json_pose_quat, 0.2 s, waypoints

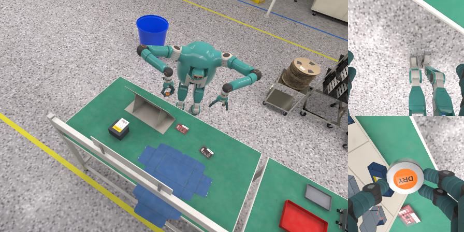R 421 -249 178, 5 7 -100, -58 81 3, 39, tips 0 -30 146, 12 29 146, -12 23 146. L 469 190 150, 0 0 -100, 0 -100 0, 126, tips 0 75 145, 12 -74 147, -12 -74 147. Base. Camera 1571 -239 1464, -59 4 -81, -8 99 10
{"right": {"position": [0.421, -0.249, 0.178], "rotation": [0.032, -0.303, 0.952, 0.025], "gripper": 0.039, "thumb": [0.000, -0.030, 0.146], "index": [0.012, 0.029, 0.146], "middle": [-0.012, 0.023, 0.146]}, "left": {"position": [0.469, 0.190, 0.150], "rotation": [0.000, -1.000, -0.001, 0.000], "gripper": 0.126, "thumb": [0.000, 0.075, 0.145], "index": [0.012, -0.074, 0.147], "middle": [-0.012, -0.074, 0.147]}, "base": [0.000, 0.000, 0.000]}

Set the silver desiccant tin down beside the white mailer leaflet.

{"right": {"position": [0.422, -0.248, 0.178], "rotation": [0.031, -0.303, 0.952, 0.025], "gripper": 0.024, "thumb": [0.000, -0.022, 0.143], "index": [0.012, 0.018, 0.144], "middle": [-0.012, 0.022, 0.145]}, "left": {"position": [0.470, 0.190, 0.150]}, "base": [0.027, 0.032, -0.094]}
